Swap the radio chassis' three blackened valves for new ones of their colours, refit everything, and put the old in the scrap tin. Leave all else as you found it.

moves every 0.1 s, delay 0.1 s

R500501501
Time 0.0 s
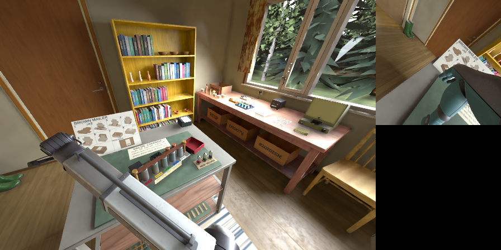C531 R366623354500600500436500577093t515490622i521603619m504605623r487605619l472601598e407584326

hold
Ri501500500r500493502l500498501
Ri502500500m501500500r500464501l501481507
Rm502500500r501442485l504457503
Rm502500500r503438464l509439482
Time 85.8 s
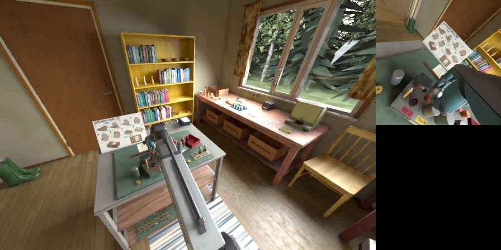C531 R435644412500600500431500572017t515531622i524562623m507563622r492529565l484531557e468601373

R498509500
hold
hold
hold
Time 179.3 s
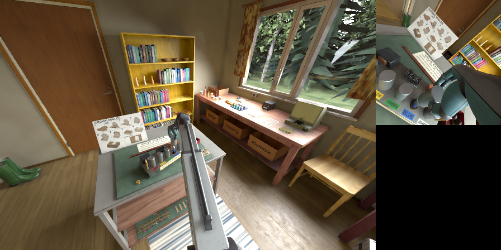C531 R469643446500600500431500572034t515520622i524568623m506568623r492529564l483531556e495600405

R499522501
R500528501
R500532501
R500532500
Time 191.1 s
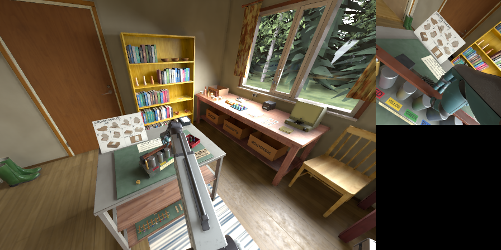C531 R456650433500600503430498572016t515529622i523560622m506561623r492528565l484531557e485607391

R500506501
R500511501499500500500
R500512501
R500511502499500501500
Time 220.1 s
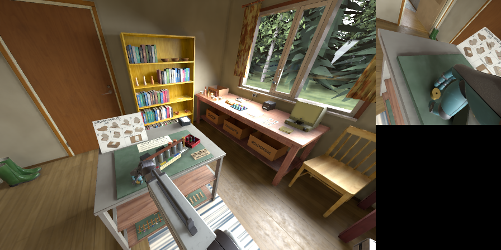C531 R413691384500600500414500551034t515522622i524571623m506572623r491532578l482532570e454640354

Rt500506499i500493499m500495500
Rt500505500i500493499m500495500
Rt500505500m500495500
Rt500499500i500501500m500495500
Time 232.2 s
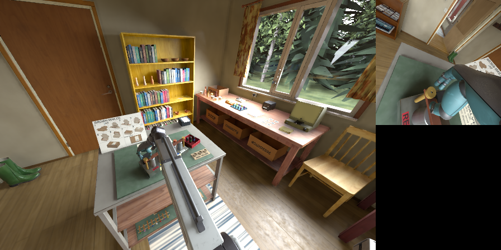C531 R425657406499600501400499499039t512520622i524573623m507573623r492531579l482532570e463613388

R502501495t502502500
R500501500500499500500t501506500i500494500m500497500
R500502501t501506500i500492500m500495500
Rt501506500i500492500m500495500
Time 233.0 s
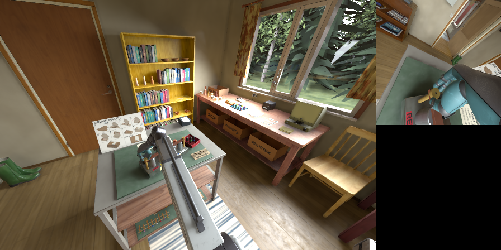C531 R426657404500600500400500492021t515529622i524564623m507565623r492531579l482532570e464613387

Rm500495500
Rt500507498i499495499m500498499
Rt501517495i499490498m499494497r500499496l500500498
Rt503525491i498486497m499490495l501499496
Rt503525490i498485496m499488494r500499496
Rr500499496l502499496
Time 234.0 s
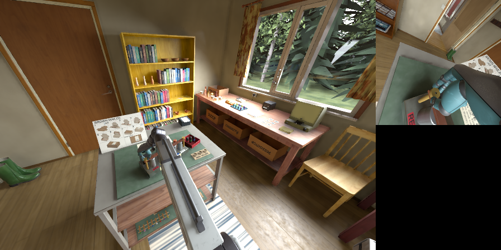C531 R426657404500600500401500516017t514531622i525563623m507562622r492530572l483531563e465613381

R500500500501542501500r500499496
R500500500501521501500t505524490r500499496l500500498
Rt506524490r500499496l500500498
hold
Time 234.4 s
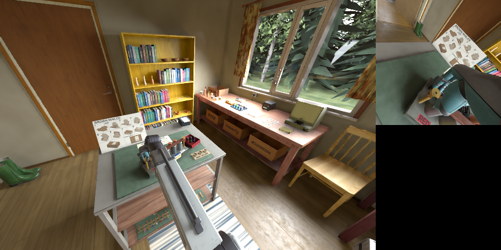C531 R426658404499600500426500568017t513531622i525563623m507563622r492528568l484531559e462613367

hold
Rr500501498
R500500500500503500500
R500501500500522500500
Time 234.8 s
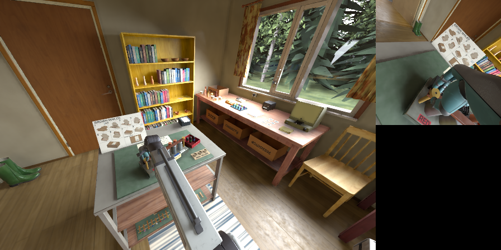C531 R426658404500600500427500568017t514531622i525563623m507563622r492528565l484531557e462613366

R499501500500543500500t507525490i497485496r499500497
R499501499500553500500
R498500500500551500500
R499500500501532500500
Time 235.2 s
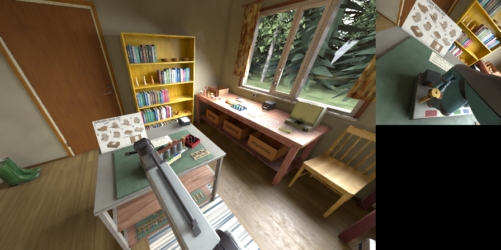C531 R426658404499600499480501598017t512531622i525562623m507563622r492528564l483531556e453613359

R499500500501513499500
Rt513526489i497488496
hold
Rt511520493i497490497m499490496r500501499
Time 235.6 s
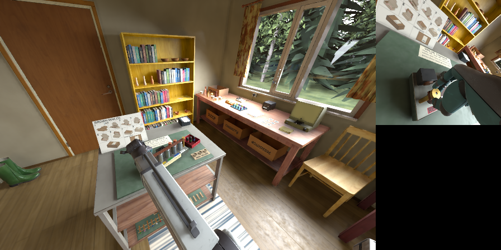C531 R426658403500600500500500600017t510531622i525562623m507564623r492528564l483531556e446613357

R500500501500500500500t503507498i499496499m499496499r500500499l500500501
Rt499499500i500499500m500500499r500499500l500500499
Ri501500500m500501500r500499500l501500500
R500501501500500500500t500499500l501500500
Rt501499500i500501500m500501500r500501500
Rt501497500i499503501m500503500
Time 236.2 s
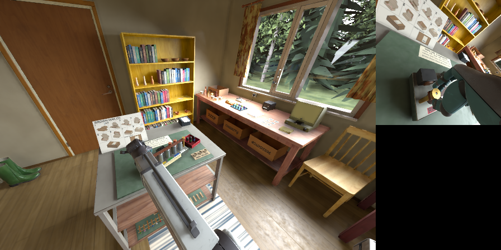C531 R426657404500600500499500600021t509529622i525563623m507566623r492528565l483531556e446613357

Rt503494499i499508500m500507499r500500503l500500505
Rt504492500i499510500m500509500r499501506l499500505
Rt504495500i499507500m500506500l499501509
R501500501m499502500r499503507l500500505
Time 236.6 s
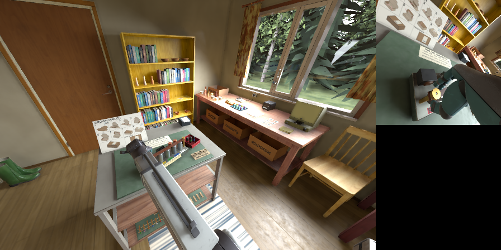C531 R426657404500600500499500600035t512522622i524572624m507573623r492529569l483531560e446613357

R501495501t502500500i500501499m499499500l500500506
R501490500500499500500i500500499r500502504l500500505
R502485499500496500500t501497500i500503499m500502500r500501503
R505482497500492500500t501494500i500506500m500506500
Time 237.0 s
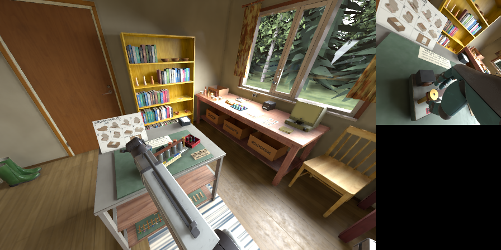C531 R426654403500600501498499600037t514521622i524573623m506574623r491531576l482531567e446611357

R507483495499487500500t501491500i500510500m500509500r500500502l500501502
R508484493499484500500t500489500i500511500m500511500l500501502
R509485492500482500500t500489500i500511500m500511500
R510486492500482500500t500492500l500501502
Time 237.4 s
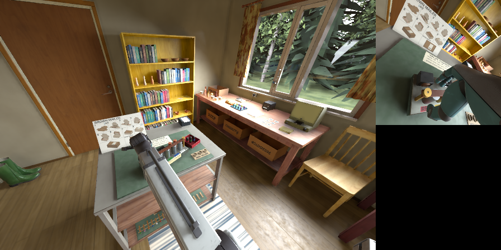C531 R429646400500600500478500597058t515511622i524584623m506584623r491531578l482532569e452604356

R510486492500482501500
R510486493500482500500
R509486492499482500500
R509486492499482500500
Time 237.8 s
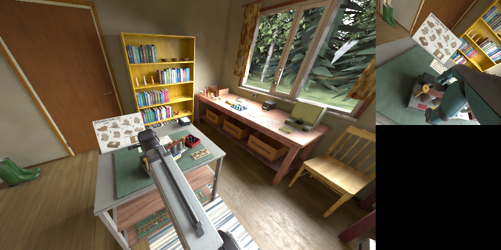C531 R433639396500600501451499587070t515505622i524590623m506590623r491532579l482532571e462599354

R510486492500483500500
R510486493500485500500
R509488494499490500500
R507491495499495500500
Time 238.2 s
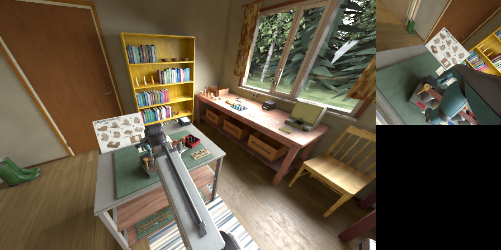C531 R437632393500600501432499573070t515505622i524590623m506590623r491532579l482532571e469593354

R504495497
R501499500
hold
hold
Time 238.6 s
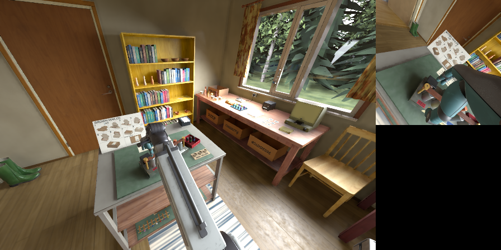C531 R438630391500600500430500571070t515505622i524590623m506590623r491532579l482532571e472591354

hold
hold
hold
hold
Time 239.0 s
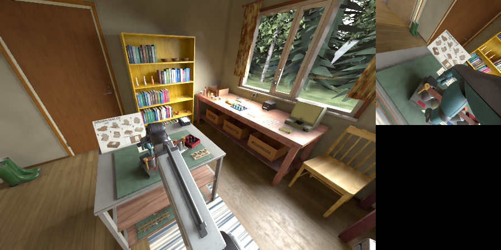C531 R438630391500600500430500572070t515505622i524590623m506590623r491532579l482532571e471591354

hold
hold
hold
hold
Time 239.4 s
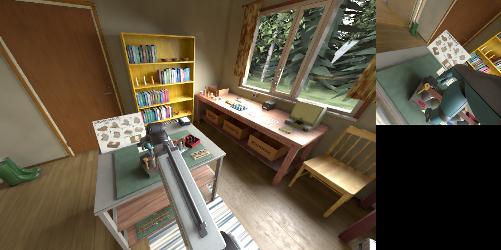C531 R438630391500600500430500572070t515505622i524590623m506590623r491532579l482532571e471591354

done
